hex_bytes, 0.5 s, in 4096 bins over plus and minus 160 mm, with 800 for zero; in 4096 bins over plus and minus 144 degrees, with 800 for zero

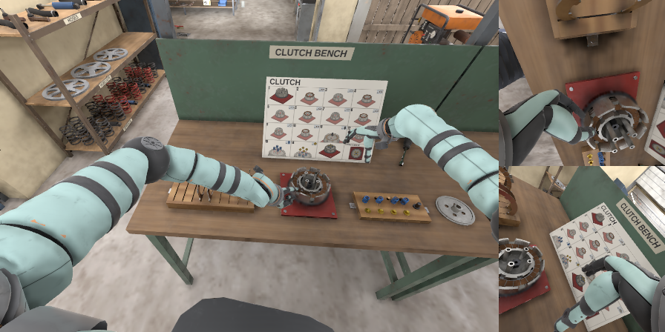R 349 486 511, 0 100 0, -39 0 92, 81, tips 13 -10 103, 18 89 104, 3 90 105. L 152 599 421, 82 21 53, 11 -97 21, 9, tips 13 -26 105, 12 -59 103, 5 -37 59. Base. Head 11 47. Camera 703, 0 74 67, 100 0 0

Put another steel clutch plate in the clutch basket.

8027FE7FF80080080000080080080080080080080080080088398B5DD8248DC6EADC78018237FE80883481480080280F800800800800800
